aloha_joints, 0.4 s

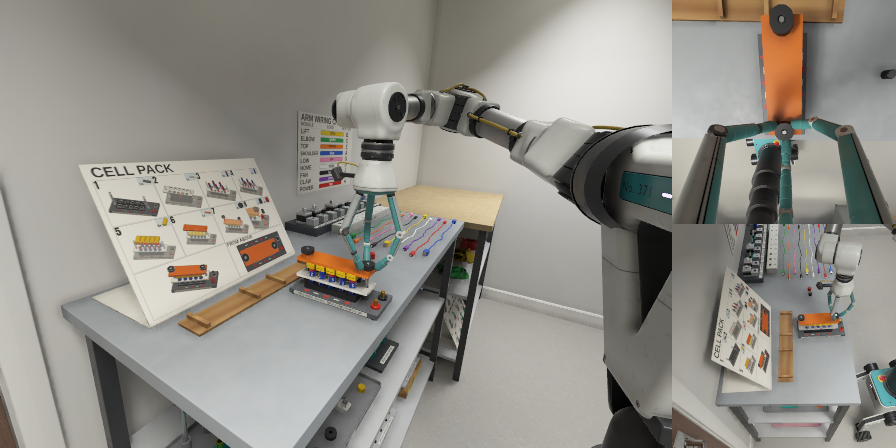R joints 127 51 -111 120 -73 83 13, 413 -149 93, 0 0 -100, -62 -79 0, 24, tips 0 -18 199, 18 8 199, -13 12 199. Torso joints 258. Base. Camera 278 393 325, 35 -90 -27, -93 -37 5
[2.216, 0.885, -1.946, 2.099, -1.268, 1.451, 0.228, 0.14, 0.000, -0.018, 0.199, 0.018, 0.008, 0.199, -0.013, 0.012, 0.199, 0.258, 0.000, 0.000, 0.000]

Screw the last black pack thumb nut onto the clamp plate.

[2.216, 0.886, -1.943, 2.099, -1.267, 1.454, 0.211, 0.05, 0.000, -0.005, 0.195, -0.005, 0.005, 0.192, -0.003, -0.007, 0.193, 0.258, 0.000, 0.000, 0.000]
